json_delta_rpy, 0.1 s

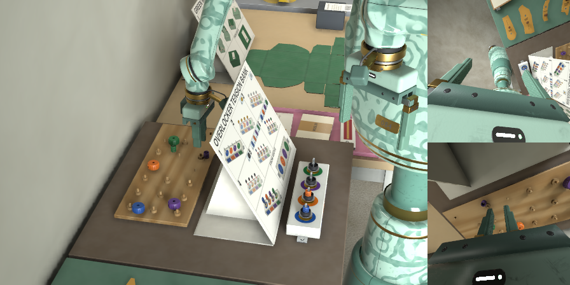R 244 -494 95, -1 0 -100, 88 47 -1, 23. L 389 134 467, 0 0 -100, 0 -100 0, 110. Base. Camera 1264 729 1080, -56 -64 -53, -75 66 -1

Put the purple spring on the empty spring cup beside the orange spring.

{"right": {"position": {"x": -10.6, "y": -3.8, "z": -12.2}, "rotation": {"roll": 0.1, "pitch": 0.2, "yaw": 1.6}}}
